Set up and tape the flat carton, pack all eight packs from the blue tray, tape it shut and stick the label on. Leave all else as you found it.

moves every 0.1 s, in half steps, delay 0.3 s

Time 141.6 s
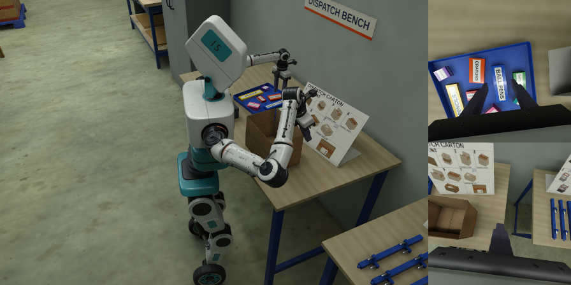C540 R589722518539591516539500408000e540699446 L591783707499600499550499413066e518720689

hold
hold
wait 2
L502536500
L500570502
L500578502
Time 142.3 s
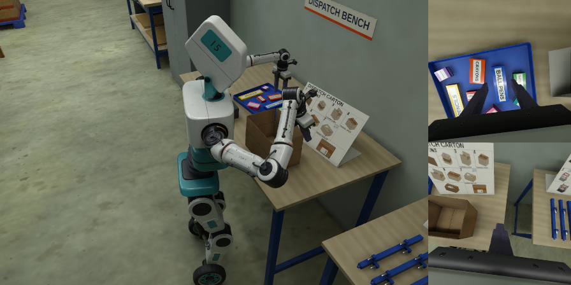C540 R588722517539591517539500408000e540699446 L591783707500600500549500413066e518720689

L500566500
L500550500
L500534500
L502516500
L502504500
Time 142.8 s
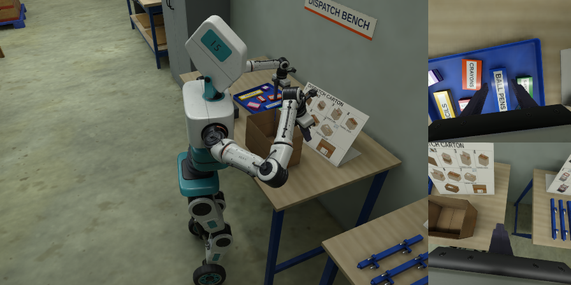C540 R588722518539591517539500408000e540699446 L591798707500600500549500413066e519727688

L500500500
L498500500500502500460
L498500500500500500460
L500500500500500500460e500492500
hold
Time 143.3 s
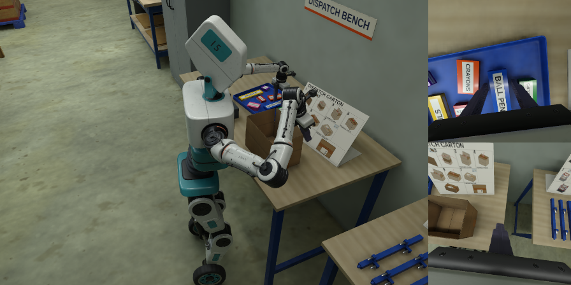C540 R588722517539591517539500408000e540699446 L591803707500600500549500413066e519729687

hold
L500500500500500500460
L500500500500500500490
L500500500500500500490
L500500500500500500490
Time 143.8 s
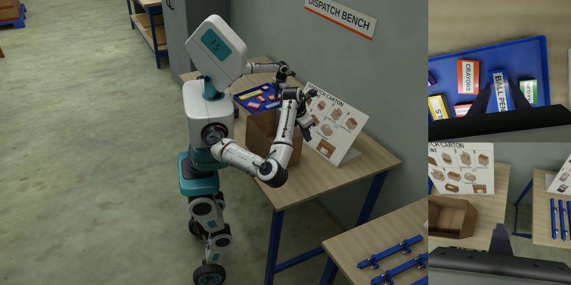C540 R588722517539591517539500408000e540699445 L591803707500600500549500413049e519728687

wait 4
L500462498
L499424494
L490412473
L479418447
L474424423500502500500
L467428406
L464430398498502502500e478474514
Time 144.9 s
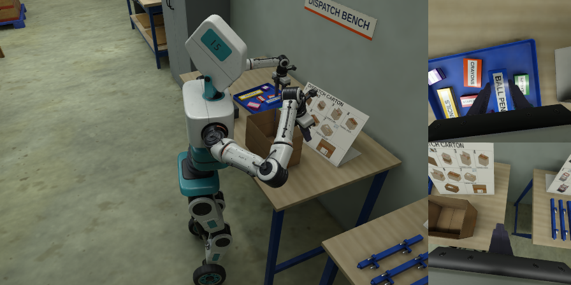C540 R588722517539591517539500408000e540699445 L590790705500600500549500413049e516723690

L464430398
L464430398496502503500
L463430396496504503500
L465432396
L469438396498502502500e522462486
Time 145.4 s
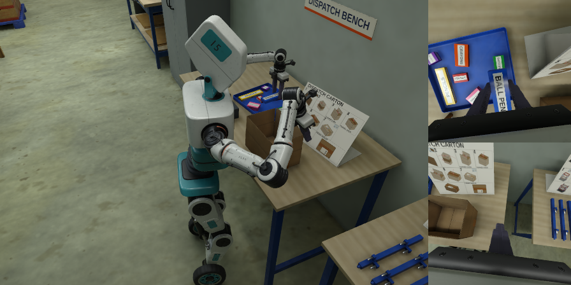C540 R588722517539591517539500408000e540699446 L582770680501600501548501412049e509717694

L473448391498504502500e525448482
L474456389e530444475
L477468382498504502500e536450470
L481476378e550460458
L484486375498504500500e559472448
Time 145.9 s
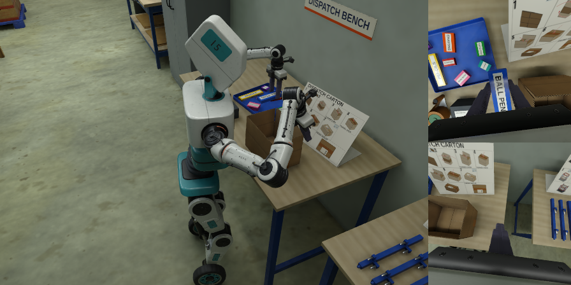C540 R588722518539591516539500408000e540699446 L573752652501600501545500411049e513708691

L488496372498504500500e563478439
L490500370498504500500e564478431
L491500380498504500500
L494498426
L498498476
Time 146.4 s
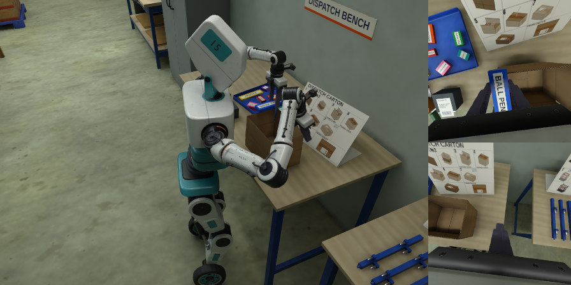C540 R588722518539591516539500408000e540699446 L568747618500600501542501409049e527698679

L500500500
hold
hold
hold
L500556500
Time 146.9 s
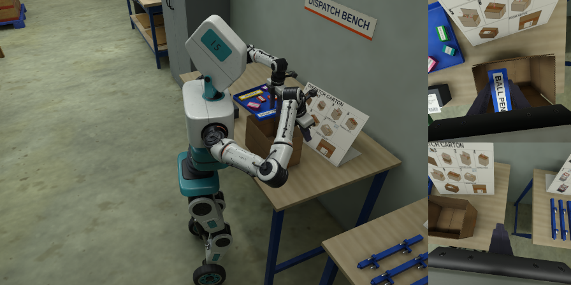C540 R588722518539591516539500408000e540699445 L566747602500600500541500409049e535695669

L500610500
L502630500
L502628500498498500500e505558507
L498620500e503554506
L500610500e504548499
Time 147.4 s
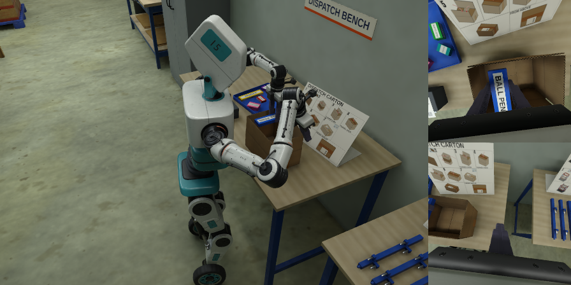C540 R588722517539591517539500408000e540699445 L566759602500600501541500409049e536701670

L500604500e506548497
L500596500
L500568500
L500540500500500500513
L500516500
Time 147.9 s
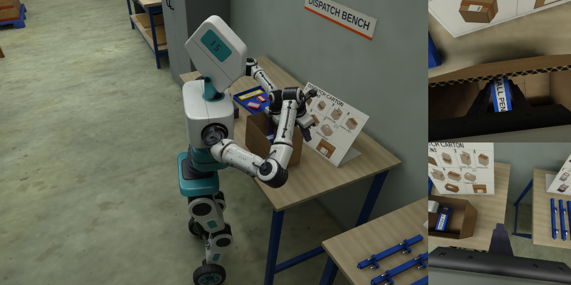C540 R588722517539591517539500408000e540699446 L567792602500600500541500409049e538716671

hold
hold
L500500500
hold
hold
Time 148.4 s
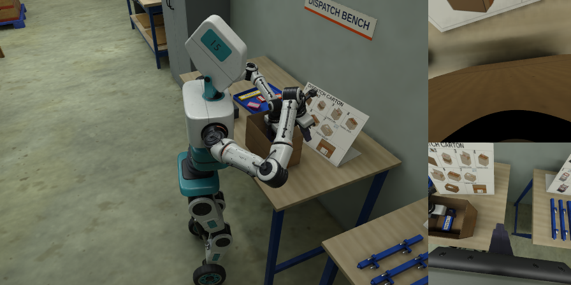C540 R588722517539591517539500408000e540699445 L567802602500600500541500409062e538722670

L500452500
L500404500
L500384500
L500384500e496438501
L500378500e495434497
L500372500e495436493
